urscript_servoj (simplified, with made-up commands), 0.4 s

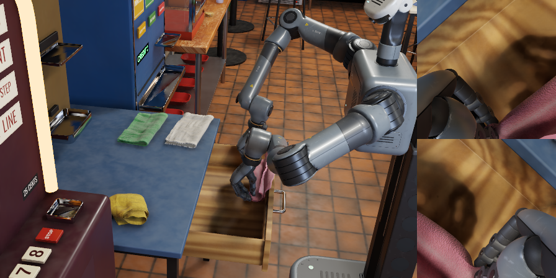R joints 94 59 -124 107 -103 40 -108, 420 -154 712, -43 -1 -90, 90 0 -43, 0, tips 16 37 124, 24 51 125, 6 53 125, -13 47 121. L joints 59 50 -90 120 48 -72 93, 423 52 705, -43 0 -90, -90 -3 43, 0, tips 16 -37 124, 24 -53 125, 6 -51 125, -13 -48 121. Torso joints 573. Base. Camera 400 1498 1705, 10 -87 -48, -99 -14 3
right: servoj([1.6434, 1.0236, -2.1599, 1.8744, -1.8004, 0.6919, -1.8781])
right: rq_move(255)
right: set_thumb([0.016, 0.037, 0.124])
right: set_index([0.024, 0.051, 0.125])
right: set_middle([0.006, 0.053, 0.125])
right: set_ring([-0.013, 0.047, 0.121])
left: servoj([1.0309, 0.8641, -1.5694, 2.0859, 0.8362, -1.2634, 1.6157])
left: rq_move(255)
left: set_thumb([0.016, -0.037, 0.124])
left: set_index([0.024, -0.053, 0.125])
left: set_middle([0.006, -0.051, 0.125])
left: set_ring([-0.013, -0.048, 0.121])
set_torso([0.573])
set_base([0.000, 0.000, 0.0000])

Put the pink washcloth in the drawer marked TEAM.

right: servoj([1.5826, 0.9607, -2.1475, 1.8020, -1.9354, 0.6468, -1.7716])
right: set_thumb([0.021, 0.072, 0.107])
right: set_index([0.022, 0.029, 0.114])
right: set_middle([0.006, 0.041, 0.120])
left: servoj([0.9958, 0.8185, -1.6033, 1.9900, 0.7138, -1.2144, 1.6285])
left: set_thumb([0.021, -0.071, 0.106])
left: set_index([0.022, -0.032, 0.115])
left: set_middle([0.006, -0.040, 0.118])
set_base([0.000, 0.000, -0.0004])
